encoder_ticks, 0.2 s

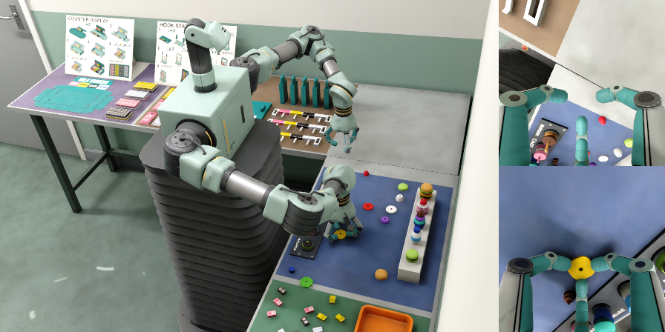R joints 79 13 -108 100 -130 85 61, 423 -9 2, 0 0 -100, -100 -9 0, 32, tips 0 -26 132, 20 11 133, -20 11 133. L joints 76 75 -98 128 -133 90 88, 340 364 65, 0 0 -100, 50 86 0, 46, tips 0 31 133, 27 -15 132, -27 -15 133. Torso joints 390. Base. Camera 732 -1162 1262, -36 70 -62, 92 37 -11
2942,2198,817,3182,567,3017,2745,32,0,-26,132,20,11,133,-20,11,133,2918,2906,929,3499,536,3067,3049,46,0,31,133,27,-15,132,-27,-15,133,390,0,0,2048

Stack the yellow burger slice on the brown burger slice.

2946,2198,818,3184,569,3020,2745,17,0,-18,128,10,5,127,-9,6,126,2923,2894,933,3492,539,3075,3050,39,0,28,133,23,-13,132,-23,-13,133,391,0,0,2048
